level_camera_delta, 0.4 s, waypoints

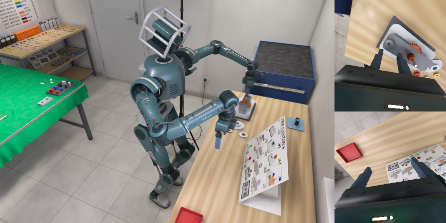R 225 725 729, 0 100 0, 51 0 86, 110. L 552 923 1395, -1 100 1, -14 1 -99, 39. Base. Camera 1037, -2 61 79, 100 3 0

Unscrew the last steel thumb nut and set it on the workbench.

R500500500 L519504507500523499500 B500500500
